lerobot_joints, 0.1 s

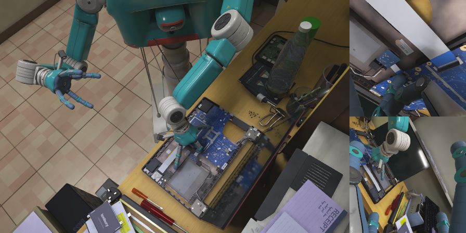R joints 19 32 28 118 104 -80 41, 432 -288 261, 43 90 -7, 88 -41 24, 126, tips 0 -73 123, 72 0 123, 0 72 123, -72 0 123. L joints 104 7 -113 52 -80 69 -69, 577 30 22, 26 26 -93, -65 -66 -37, 0, tips 0 -23 85, 99 0 106, 0 -13 123, -95 0 108. Torso joints 346. Camera 891 16 870, -47 -5 -88, 9 99 -10
{"right_j1.pos": 19.2, "right_j2.pos": 31.6, "right_j3.pos": 28.3, "right_j4.pos": 118.1, "right_j5.pos": 103.7, "right_j6.pos": -80.4, "right_j7.pos": 41.3, "right_grip.pos": 100, "right_thumb_x.pos": 0.0, "right_thumb_y.pos": -72.5, "right_thumb_z.pos": 123.2, "right_index_x.pos": 72.4, "right_index_y.pos": 0.0, "right_index_z.pos": 123.3, "right_middle_x.pos": 0.0, "right_middle_y.pos": 72.4, "right_middle_z.pos": 123.3, "right_ring_x.pos": -72.4, "right_ring_y.pos": 0.0, "right_ring_z.pos": 123.3, "left_j1.pos": 103.6, "left_j2.pos": 6.8, "left_j3.pos": -112.8, "left_j4.pos": 52.3, "left_j5.pos": -80.1, "left_j6.pos": 68.7, "left_j7.pos": -69.3, "left_grip.pos": 0, "left_thumb_x.pos": 0.0, "left_thumb_y.pos": -23.1, "left_thumb_z.pos": 84.8, "left_index_x.pos": 99.2, "left_index_y.pos": 0.0, "left_index_z.pos": 105.7, "left_middle_x.pos": 0.0, "left_middle_y.pos": -13.5, "left_middle_z.pos": 122.9, "left_ring_x.pos": -95.4, "left_ring_y.pos": 0.0, "left_ring_z.pos": 108.4, "t1.pos": 346.2}

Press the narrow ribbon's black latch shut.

{"right_j1.pos": 19.3, "right_j2.pos": 31.6, "right_j3.pos": 28.2, "right_j4.pos": 118.0, "right_j5.pos": 103.7, "right_j6.pos": -80.4, "right_j7.pos": 41.3, "right_grip.pos": 100, "right_thumb_x.pos": 0.0, "right_thumb_y.pos": -72.5, "right_thumb_z.pos": 123.2, "right_index_x.pos": 72.3, "right_index_y.pos": 0.0, "right_index_z.pos": 123.3, "right_middle_x.pos": 0.0, "right_middle_y.pos": 72.3, "right_middle_z.pos": 123.3, "right_ring_x.pos": -72.3, "right_ring_y.pos": 0.0, "right_ring_z.pos": 123.3, "left_j1.pos": 103.2, "left_j2.pos": 6.5, "left_j3.pos": -112.8, "left_j4.pos": 51.8, "left_j5.pos": -80.1, "left_j6.pos": 68.6, "left_j7.pos": -69.6, "left_grip.pos": 0, "left_thumb_x.pos": 0.0, "left_thumb_y.pos": -23.1, "left_thumb_z.pos": 84.0, "left_index_x.pos": 99.8, "left_index_y.pos": 0.0, "left_index_z.pos": 105.0, "left_middle_x.pos": 0.0, "left_middle_y.pos": -13.7, "left_middle_z.pos": 123.0, "left_ring_x.pos": -95.6, "left_ring_y.pos": 0.0, "left_ring_z.pos": 108.2, "t1.pos": 346.0}
